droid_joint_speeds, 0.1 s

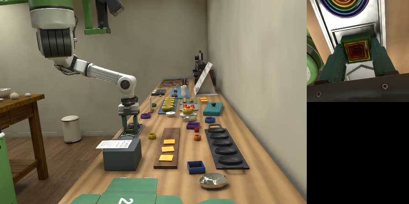R joints -118 80 116 113 -70 -71 89, 494 302 27, 0 0 -100, 100 0 0, 42. Torso joints 499. Base. Camera 779 -837 386, -14 97 -20, 99 13 -6

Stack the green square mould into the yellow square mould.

[0.00, 0.00, 0.00, 0.00, 0.00, 0.00, 0.00, 0.39, 0.000, 0.000, 0.000, 0.00]
